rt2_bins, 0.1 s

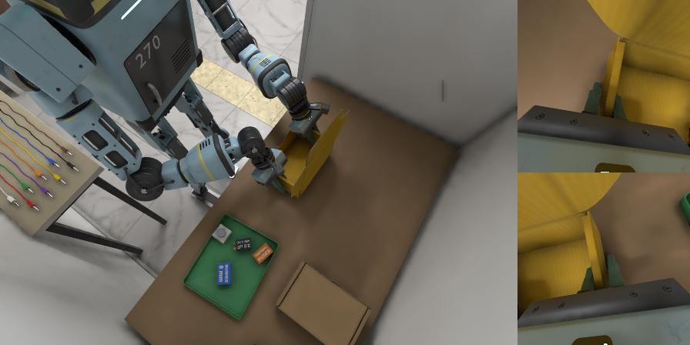R 511 -110 30, 57 -9 -82, -15 -99 0, 15. L 541 93 31, 57 -9 -82, -15 -99 1, 15. Base. Camera 608 -405 876, -21 33 -92, 89 46 -4

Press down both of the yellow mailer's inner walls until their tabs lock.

0 128 128 129 128 128 128 223 128 128 128 128 128 128 223 128 128 128
